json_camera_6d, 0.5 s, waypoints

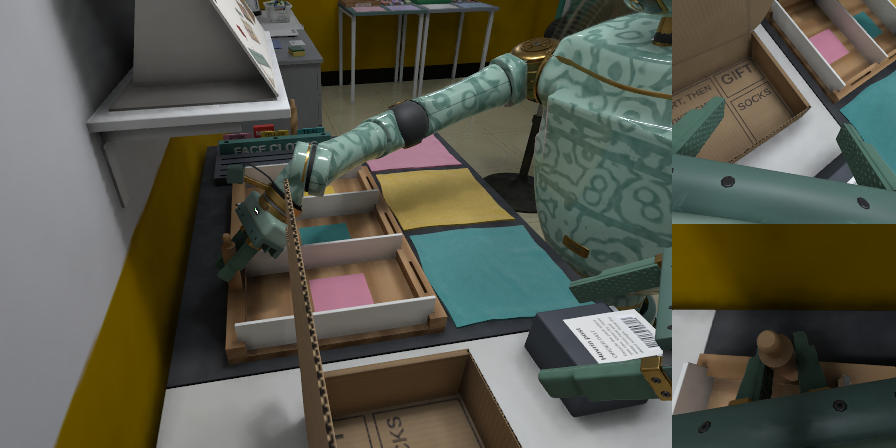R -178 70 672, -67 74 12, -43 -50 75, 21. L 204 91 356, -57 36 74, 57 -47 67, 110. Base. Camera 522, -1 -82 -57
{"right": {"position": [-0.178, 0.070, 0.672], "rotation": [-0.612, -0.451, -0.650, -0.428, -0.503, 0.751], "gripper": 0.021}, "left": {"position": [0.204, 0.091, 0.356], "rotation": [-0.590, -0.805, -0.067, 0.571, -0.474, 0.670], "gripper": 0.110}, "base": [0.000, 0.000, 0.000]}

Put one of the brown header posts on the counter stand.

{"right": {"position": [-0.178, 0.079, 0.678], "rotation": [-0.612, -0.449, -0.651, -0.427, -0.505, 0.750], "gripper": 0.000}, "left": {"position": [0.203, 0.092, 0.357], "rotation": [-0.595, -0.801, -0.065, 0.573, -0.479, 0.665], "gripper": 0.110}, "base": [0.000, 0.000, 0.000]}
